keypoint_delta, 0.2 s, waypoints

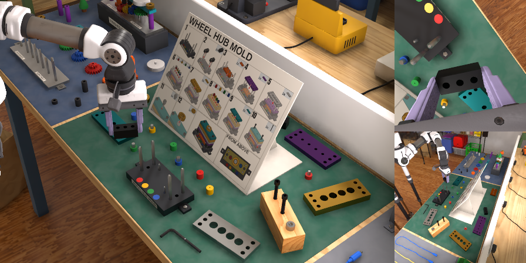R -174 863 1054, -1 100 0, -99 -1 -16, 58. Base. Camera 1861, 0 64 77, 100 0 0

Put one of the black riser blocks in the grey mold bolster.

R518489489487500509513500491
